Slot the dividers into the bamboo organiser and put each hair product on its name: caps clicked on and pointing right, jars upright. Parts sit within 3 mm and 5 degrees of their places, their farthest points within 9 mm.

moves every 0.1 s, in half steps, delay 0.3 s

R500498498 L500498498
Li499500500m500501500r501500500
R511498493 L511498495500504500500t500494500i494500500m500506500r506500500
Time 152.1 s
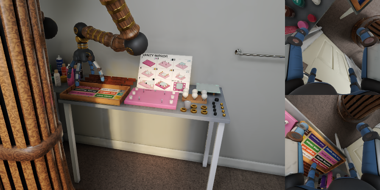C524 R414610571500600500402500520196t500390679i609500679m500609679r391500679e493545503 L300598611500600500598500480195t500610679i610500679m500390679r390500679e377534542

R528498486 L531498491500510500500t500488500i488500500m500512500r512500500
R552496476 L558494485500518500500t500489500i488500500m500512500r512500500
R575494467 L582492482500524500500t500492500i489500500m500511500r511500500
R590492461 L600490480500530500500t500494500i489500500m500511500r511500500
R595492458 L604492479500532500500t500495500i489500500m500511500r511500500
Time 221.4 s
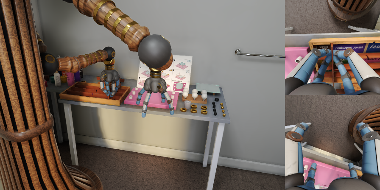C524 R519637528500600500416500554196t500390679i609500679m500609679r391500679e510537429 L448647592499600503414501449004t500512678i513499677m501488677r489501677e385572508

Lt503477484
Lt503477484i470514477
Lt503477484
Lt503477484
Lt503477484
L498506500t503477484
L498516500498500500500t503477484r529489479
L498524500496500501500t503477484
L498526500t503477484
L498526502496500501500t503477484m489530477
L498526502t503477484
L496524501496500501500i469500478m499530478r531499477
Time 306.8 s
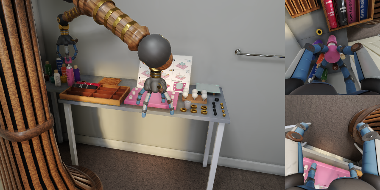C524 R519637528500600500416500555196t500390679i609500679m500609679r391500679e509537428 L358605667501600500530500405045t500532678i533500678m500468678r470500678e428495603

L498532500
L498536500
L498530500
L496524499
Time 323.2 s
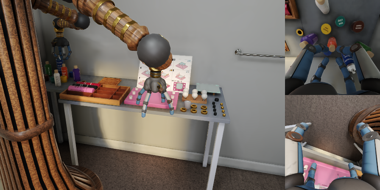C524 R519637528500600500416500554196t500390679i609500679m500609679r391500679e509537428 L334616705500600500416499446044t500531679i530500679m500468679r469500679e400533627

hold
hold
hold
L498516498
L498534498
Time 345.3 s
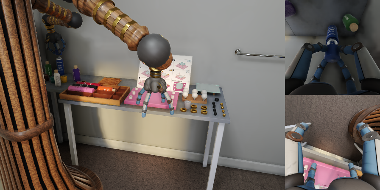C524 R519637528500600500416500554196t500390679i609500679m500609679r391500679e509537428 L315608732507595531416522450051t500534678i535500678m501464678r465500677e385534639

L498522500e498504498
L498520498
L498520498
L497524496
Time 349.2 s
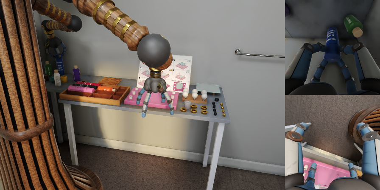C524 R519637528500600500416500554196t500390679i609500679m500609679r391500679e509537428 L315616731508594534417525451052t500535678i535499678m500464678r464501678e384538637

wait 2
L498478498
L499456496502500502500
L514436486501500506500e536478486
L532426469500500512500e559478466
L555448449501498520500e582502428
L571480434500498526500e591528395
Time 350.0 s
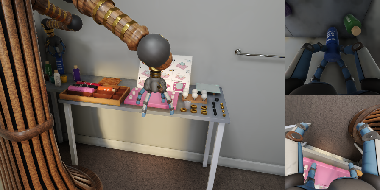C524 R519637528500600500416500554196t500390679i609500679m500609679r391500679e509537428 L315613731508594534417525451052t500536678i536500678m500464678r465501678e386537636

L578496429499498531500e591524380
L578498427499496531500e584516375
L578500427499496533500e570522367
L577502425499498533500e555530362
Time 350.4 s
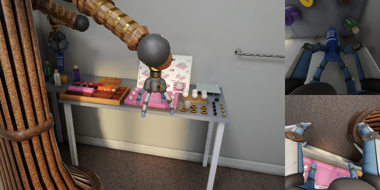C524 R519637528500600500416500555196t500390679i609500679m500609679r391500679e509537428 L324602723496594535415515450052t500536678i536500678m500464678r465501678e402537622

L579500423499498533500e541528362
L577500423499498531500e528526366
L575500421498498529500e517524374
L570502418498496529500e508522381
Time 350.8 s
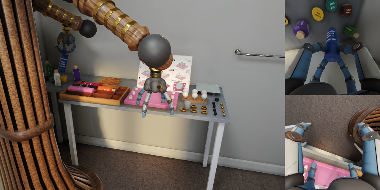C524 R519637528500600500416500554196t500390679i609500679m500609679r391500679e510537428 L343601706472589535415493448052t500536678i536500678m500465678r465501678e417542593

L568502414500496524500e502518386
L565500413499498522500t500481491i473502487m500526489r525498488e495514393
L558500408499498520500e490512398
L554500406499498516500e485508403
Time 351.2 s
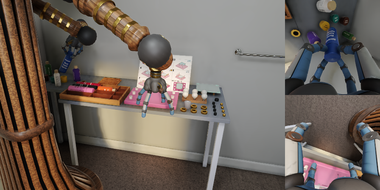C524 R519637528500600500416500554196t500390679i609500679m500609679r391500679e510537428 L357601690455582534418477447051t500536678i536500678m500465678r465501678e422548565

L550500405498498514500e483504407
L547500401498498512500e482500412
L543500400498498511500e480496412
L537500399e486478413
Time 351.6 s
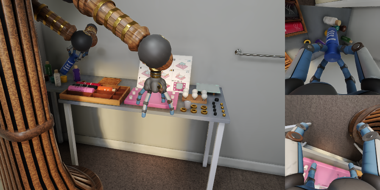C524 R519637528500600500416500554196t500390679i609500679m500609679r391500679e510537429 L373601669442574534424465445051t500536678i536500678m500465678r465501678e419550541

L532500396e486468413
L532498396e478472414
L530498396e471478418
L530500396e467480420
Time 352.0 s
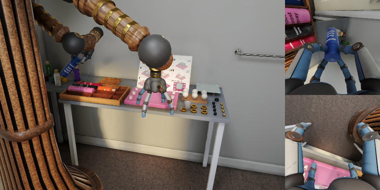C524 R519637528500600500416500554196t500390679i609500679m500609679r391500679e510537429 L381601650437570533426461445051t500536678i536500678m500465678r465501678e415549520

L530498396e466478424
L528500396e464476429
L526518407e473472442
L520542424e500448460
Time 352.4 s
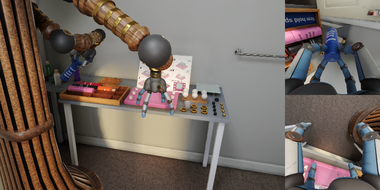C524 R519637528500600500416500554196t500390679i609500679m500609679r391500679e510537429 L389602627437570533426461445051t500536678i536500678m500465678r465501678e408543500

L511550454e522444484
L505544483e527462504
L500526498498500502500e520482511
Le509492505
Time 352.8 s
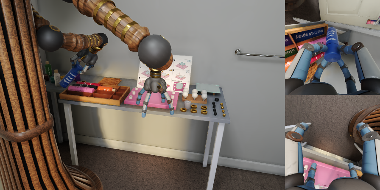C524 R519637528500600500416500554196t500390679i609500679m500609679r391500679e510537429 L396606604437570533427460445051t500536678i536500678m500465678r465501678e403536486

L497498496
hold
hold
L498496500500500502500
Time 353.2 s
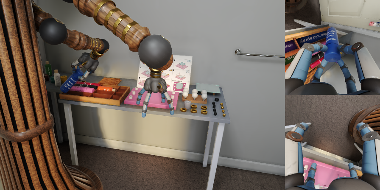C524 R519637528500600500416500554196t500390679i609500679m500609679r391500679e510537429 L397613603436570532427459445051t500536678i536500678m500465678r465501678e407531487

Lt500480490i473503487m501525488r525497487
L498498500
L498498498500500502500
hold
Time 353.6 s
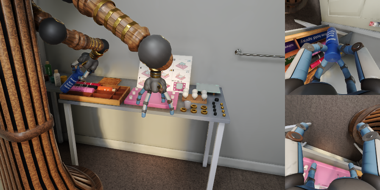C524 R519637528500600500416500555196t500390679i609500679m500609679r391500679e510537429 L397613602436570532427459445051t500536678i536500678m500465678r465501678e406531487

hold
hold
Le505494503
Le513482506
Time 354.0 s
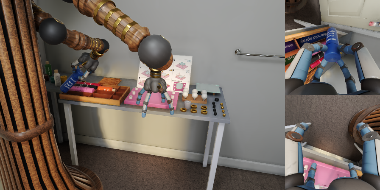C524 R519637528500600500416500554196t500390679i609500679m500609679r391500679e510537429 L397613602436570533427459445051t500536678i536500678m501465678r465500678e406531487

Le521470507
Le524466508
Le521466507
L498500498504504501500
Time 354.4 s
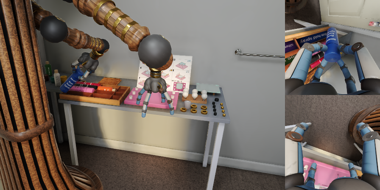C524 R519637528500600500416500554196t500390679i609500679m500609679r391500679e510537429 L397613602436570533427459445051t500536678i536500678m501465678r465500678e408529487

L498502498508508501500
L496502499510510498500e478504477
L495504497510510498500e485496480
L497516496508508501500i473502487m499525489e494494489
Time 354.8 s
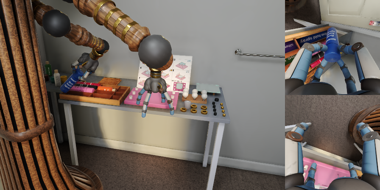C524 R519637528500600500416500554196t500390679i609500679m500609679r391500679e510537429 L397613602437569534427460445051t500536678i536500678m501465678r465500678e411523488

L498526498506504501500e498506500
L498530500
L498530500500500500500t500484493i478502491m500520492r520498491
L496518499t500494497i491501497m500508497r508499497
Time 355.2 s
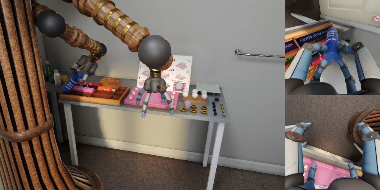C524 R519637528500600500416500554196t500390679i609500679m500609679r391500679e510537429 L397616602440567543422465448051t500536678i536500678m501465678r465500678e407523483

L496504499500500500500t500501500i501500500m500500501r499500500
Lt500501500m500499500r499500500
Lt500501500i501500500m500499500r499500500
Lt500502499i501500499m500498499r498500499
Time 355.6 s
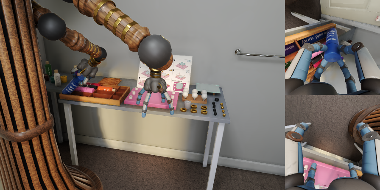C524 R519637528500600500416500554196t500390679i609500679m500609679r391500679e510537429 L397622602441568544422465448053t500536679i537500679m501464678r464500678e407526485

Li501500499
hold
Lt500501500m500499500
L502504500496496501500
L508510499492492501500
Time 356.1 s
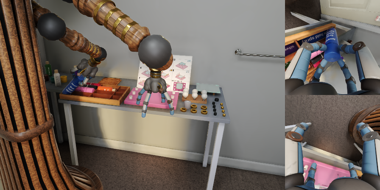C524 R519637528500600500416500554196t500390679i609500679m500609679r391500679e510537429 L397621602441567544422465448058t500539678i539500678m501461678r462501678e407526485

L514514500488490502500r501500500
L514516500486488502500m499501499
L512518500486488502500
L512518500488488502500
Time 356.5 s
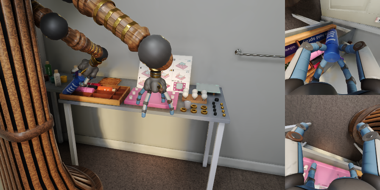C524 R519637528500600500416500554196t500390679i609500679m500609679r391500679e510537429 L398623602439568540424463447060t500540678i540500678m501460678r461501677e409526487

L514516500488486502500m499501500
L514518498488486502500
L516528498488490502500
L518540497492492501500
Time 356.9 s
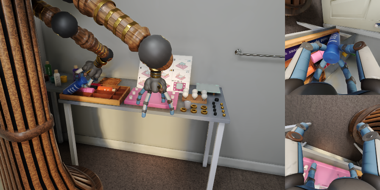C524 R519637528500600500416500554196t500390679i609500679m500609679r391500679e510537429 L401626602435570529429457444060t500540678i540500678m501460678r462501677e417525497

L517542495m499502500e510518535
L514536496
L508520497m500502500
Li499501500
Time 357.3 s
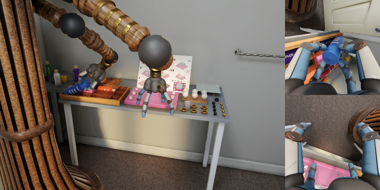C524 R519637528500600500416500554196t500390679i609500679m500609679r391500679e510537429 L406633601431570517436450442060t500540678i540500678m500460678r462501677e422527508

Lm500502500
Lt500500501i501500501m500500501r499499502
Lt500500501i497500499m500502499r500499500
Lt500494498i488500496m500511496r509500497
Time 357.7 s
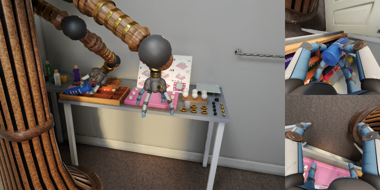C524 R519637528500600500416500554196t500390679i609500679m500609679r391500679e510537429 L408638600431570516436450442060t500540678i540500678m500460678r462501677e422530510

Lt500487494i479500491m500521491r519500492
Lt500486494i478499491m500522491r519500492
L490498502t500488495i480499492m500519492r517500493
L482498503i480499491m501520491r517500492
